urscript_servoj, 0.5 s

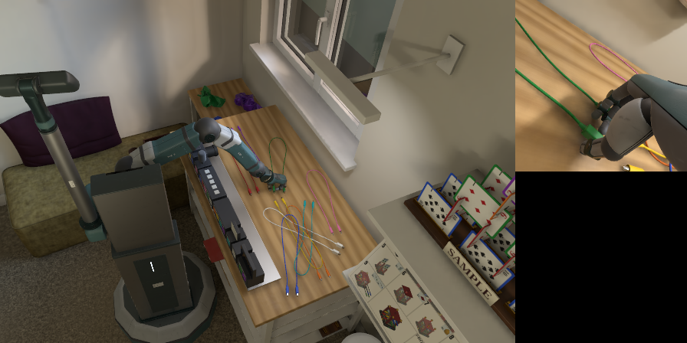R joints 89 60 89 -8 11, 95 -644 797, 12 -2 -99, -13 -99 1, 24, tips 14 14 124, 21 62 125, 5 43 114. Torso joints 670. Base. Camera -1071 -132 2351, 62 -22 -75, -29 -96 4
servoj([1.5493, 1.0551, 1.5569, -0.1314, 0.1947])
rq_move(192)
set_thumb([0.014, 0.014, 0.124])
set_index([0.021, 0.062, 0.125])
set_middle([0.005, 0.043, 0.114])
set_torso([0.670])
set_base([0.000, 0.000, 0.0000])

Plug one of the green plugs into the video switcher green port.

servoj([1.5403, 1.0196, 1.6320, -0.1708, 0.1949])
set_middle([0.005, 0.043, 0.115])
set_base([0.000, 0.000, -0.0001])
